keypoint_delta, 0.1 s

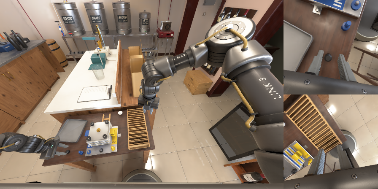R 38 495 334, 0 100 0, 97 0 -26, 30. L -531 736 179, 31 94 10, 22 3 -97, 35. Base. Head 0 46. Camera 1616, 0 72 70, 100 0 0

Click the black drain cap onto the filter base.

R500500500 L491503497509497511493500505 B500500500 E500500
